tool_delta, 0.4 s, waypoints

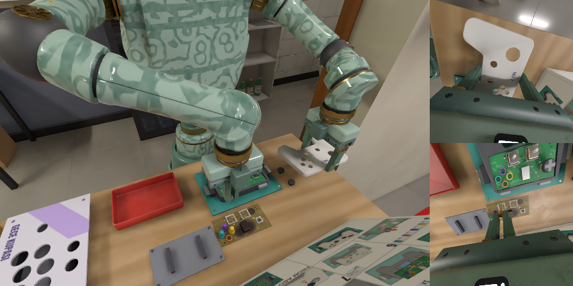R 30 389 278, 1 100 -1, 93 0 37, 8. L 267 387 398, -1 100 0, 39 0 -92, 79. Base. Camera 1302, -1 65 76, 100 2 0

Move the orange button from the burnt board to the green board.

R549521517500501499492 L500500500500500500490 B500500500
